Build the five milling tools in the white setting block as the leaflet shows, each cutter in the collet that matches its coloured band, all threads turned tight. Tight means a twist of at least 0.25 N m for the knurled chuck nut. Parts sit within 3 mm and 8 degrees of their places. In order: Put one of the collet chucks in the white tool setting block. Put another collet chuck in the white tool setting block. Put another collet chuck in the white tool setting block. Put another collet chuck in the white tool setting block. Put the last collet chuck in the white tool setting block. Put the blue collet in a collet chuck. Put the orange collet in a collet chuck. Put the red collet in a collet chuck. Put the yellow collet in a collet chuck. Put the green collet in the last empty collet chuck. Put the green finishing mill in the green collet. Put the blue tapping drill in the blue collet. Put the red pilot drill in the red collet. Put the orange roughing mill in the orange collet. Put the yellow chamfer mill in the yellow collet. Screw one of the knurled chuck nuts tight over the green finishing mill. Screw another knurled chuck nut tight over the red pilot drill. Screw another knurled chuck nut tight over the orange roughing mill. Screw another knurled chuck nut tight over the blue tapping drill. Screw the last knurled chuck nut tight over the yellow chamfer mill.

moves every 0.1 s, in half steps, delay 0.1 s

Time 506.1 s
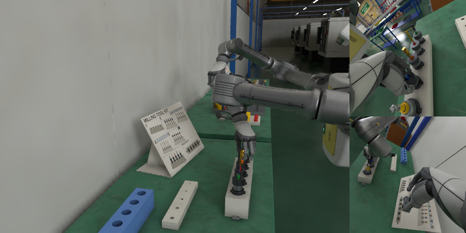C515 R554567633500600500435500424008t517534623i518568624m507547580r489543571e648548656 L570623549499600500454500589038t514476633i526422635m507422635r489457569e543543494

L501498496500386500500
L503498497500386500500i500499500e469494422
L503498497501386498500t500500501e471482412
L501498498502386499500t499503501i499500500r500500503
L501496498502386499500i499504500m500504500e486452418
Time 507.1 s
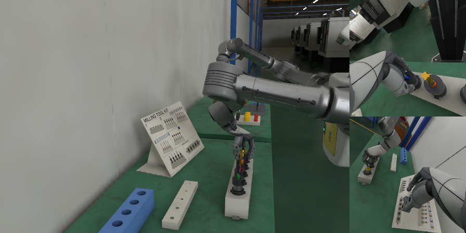C515 R554567633500600500435500424008t517534623i518568624m507547580r489543571e648549656 L570623549499600499403499475034t515474634i526424635m507424635r489456569e535537471

L504498499500614500500t501478494m499512496r500500497e523538595
L505498497500612500500t501481495i498512497m499511497r500500497
L503498497500614500500t501483496i499510498m500510497r500500497e534518591
L503498497499614502500t501485497i499508499m500507498
L503498497499614504500t500493499i500503500m500503499r500500499e535500571
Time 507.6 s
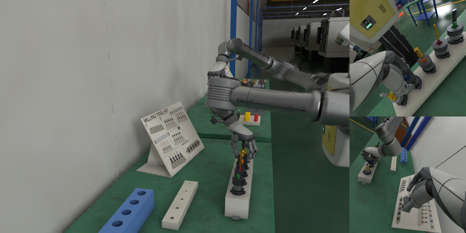C515 R554567633500600500435500424008t517534623i518568624m507547580r489543571e648549656 L570623549501600501429500570034t515474634i526424635m507424635r489456564e542544491

L503498497499610502500t500499500i500499500m499500500r500500502
L503498497498548501500t500500499m500499500e516498527
L503498497498460501500i500499500m500499500
L499498498499404502500t500500499i500499500m500499500e482500466
L499498498500388500500t500501500i500498500m500498500
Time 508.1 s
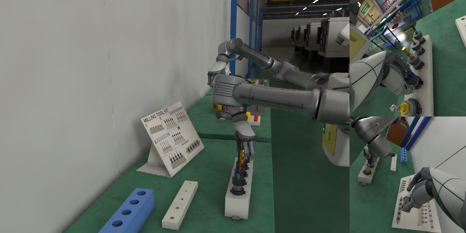C515 R554567633500600500435500424008t517534623i518568624m507547580r489543571e648548656 L570623550500600500454500589038t514477633i526422636m506423635r489456566e543543494

L501498496500386500500i500497500m500497500e469498430
L503498497502386501500
L503496497502388501500t500501500i500499500m500499500e471484414
L501498496502386499500t500501501i500501500m501500500r500500506e477470413
L501498498502386499500t500497501i500505500m501504500
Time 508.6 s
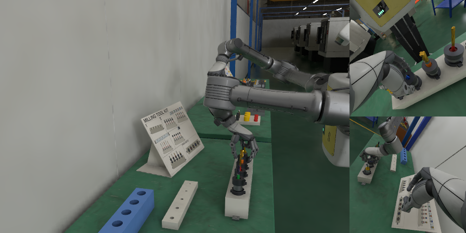C515 R554567633500600500435500424008t517534623i518568624m507547580r489543571e649548656 L570623549498600499400499507042t514478634i526419636m506420635r489456566e536539473

L501498498502388499500i500505500m500505500e499432434
L503496497502452499500t500495499i500503499m500502499r500500501
L503496497502540499500t501485496i499507498m500506498r500500497e495540517
L502498499501596498500t502478494i498510498m500509497
L500498500501612498500t502477494i499510498m500510497r500500497e510562579
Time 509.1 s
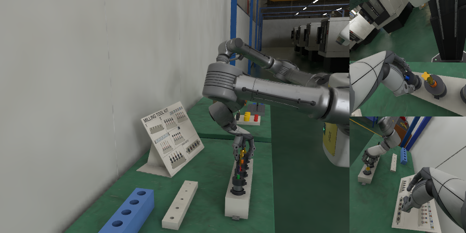C515 R554566633500600500435500424008t517534623i518568624m507547580r489543571e649548656 L570623549499600499403499475035t514475634i526424635m507423635r489456570e535539470

L502498501500614500500t502478494r500500497
L504496499500614500500t501480495r500500497e531524597
L505498497499614502500t501482496i498509498r500500497e536512594
L505498497499612502500t501484496i499508498m499508498r500500497
L505496497499592502500t500492498i499503499m500503499r500500499e530500561
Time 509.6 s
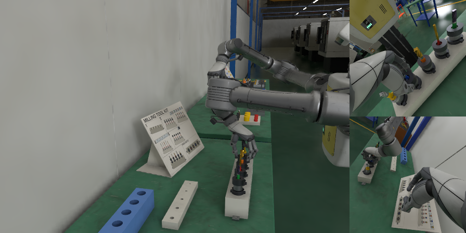C515 R554567633500600500435500424008t517534623i518568624m507547580r489543571e648548656 L570623549500600500428500570034t514474634i526425635m507423635r489456565e542545491

L504496499499564502500t500499500i501500500m500499500r500500502
L503498497499546502500t500500499i500499500
L503498497499540502500t500501500i500499500m500499500
L503498497499538502500i500499500m500499500
L502498499499536502500t500501500i500498500m500498500e512492518
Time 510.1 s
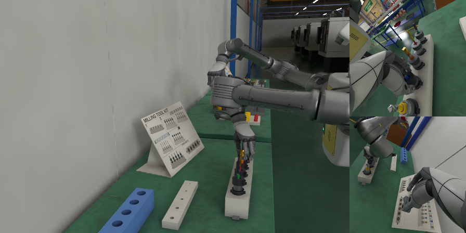C515 R554567633500600500435500424008t517534623i518568624m507547580r489543571e648548656 L570623549500600500473500596039t514477634i526423635m507422635r489456567e545544498

L502498499500516500500
L501498496500486500500
L501498496500468500500
L499498496500462500500i500499500r500500501
L501498498500462500500t500501500r500500503
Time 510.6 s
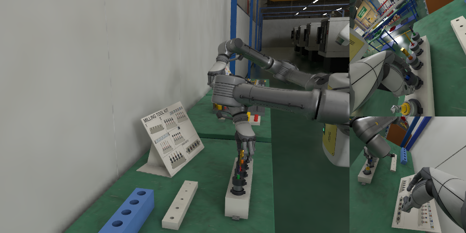C515 R554567633500600500435500424008t517534623i518568624m507547580r489543571e648549656 L570623549500600500470500595041t514478634i526421635m507420635r489456567e545544497

L502498499502462501500
L503498497502442501500e486502476
L501498496500412500500r500500502
L501498496500394500500e471500437
L501498496501388498500e469492420
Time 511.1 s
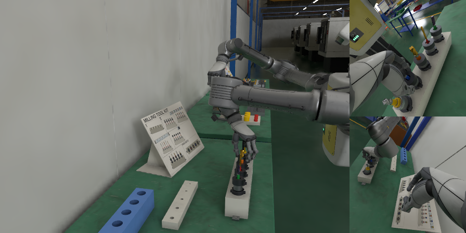C515 R554567633500600500435500424008t517534623i518568624m507547580r489543571e648549656 L570623550499600499422500563042t514478634i526420635m507420635r489456570e540544487

L501498496502386499500
L501498498502386501500e476474409
L501498496502388501500t501497500i499503500m500504500e486452418
L501496496502388499500t501496500i499504500e499428434
L503496497502420499500i500504500m500504500
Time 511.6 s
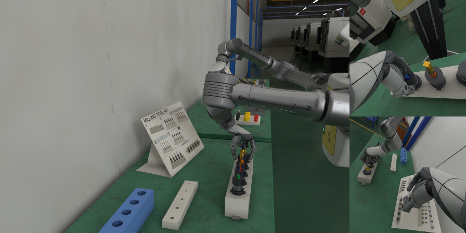C515 R554567633500600500435500424008t517534623i518568624m507547580r489543571e649548656 L570623549499600498406498466040t514477634i526422635m507422635r489456571e535532466

L503496497502464499500t500497500i500501500m500502500
Lt501484496i499507498m499507497r500500498
Lt503471492i498512497m499512496r500500497
L501498498502502501500t502472492r500500497
L502498499502534501500t502474492i498514497m500512496r500500497
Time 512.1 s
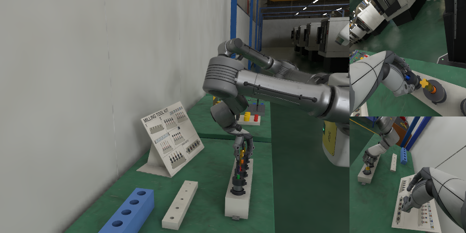C515 R554567633500600500435500424008t517534623i518568624m507547580r489543571e648549656 L570623549500600499418500443034t515474633i526424635m506424634r489456569e536528464

L503498497500578500500t502476493i499513497r500500497e491576535
L502500499500604500500t501479494i499512497m500510497r500500497
L502500499500612500500t501482496i499510498m500509498r500500497e513554586
L503498497500614500500t500485496i499508498m501507498r500499497
L503498497499614502500t500487497i499507499m501506498r500499497e530524599
